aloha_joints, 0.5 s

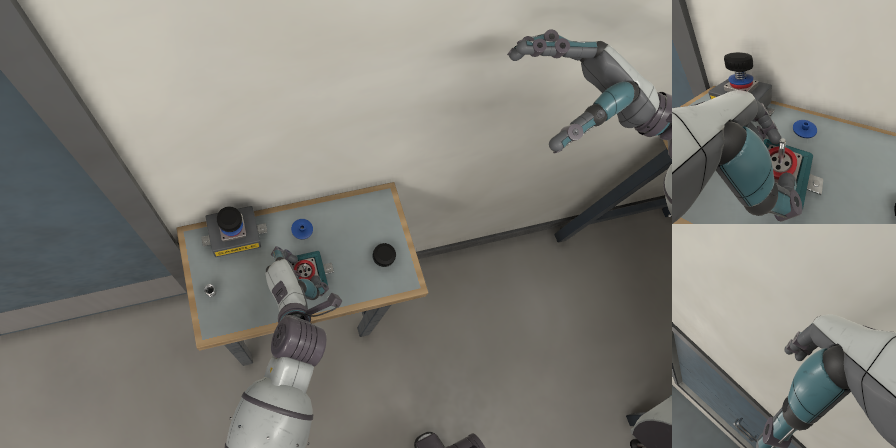R joints 30 51 10 128 -90 42 -113, 569 -240 610, 16 99 -5, 96 -15 23, 119, tips 21 -14 152, 30 130 154, 6 130 155. L joints 27 40 -41 114 15 -54 85, 637 98 30, 20 -55 -81, -94 -33 -1, 30, tips 24 -23 135, 24 -93 137, 9 -54 92. Torso joints 552. Camera 341 266 1284, 27 -21 -94, -48 -88 6
[0.480, 0.693, -0.710, 1.983, 0.255, -0.942, 1.476, 0.26, 0.024, -0.023, 0.135, 0.024, -0.093, 0.137, 0.009, -0.054, 0.092, 0.530, 0.897, 0.180, 2.228, -1.571, 0.726, -1.972, 1.00, 0.021, -0.014, 0.152, 0.030, 0.130, 0.154, 0.006, 0.130, 0.155, 0.552]

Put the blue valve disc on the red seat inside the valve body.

[0.540, 0.660, -0.699, 2.054, 0.235, -1.166, 1.510, 0.16, 0.024, -0.031, 0.133, 0.026, -0.085, 0.135, 0.009, -0.054, 0.092, 0.528, 0.896, 0.179, 2.226, -1.570, 0.726, -1.974, 1.00, 0.021, -0.014, 0.152, 0.030, 0.130, 0.154, 0.006, 0.130, 0.155, 0.552]
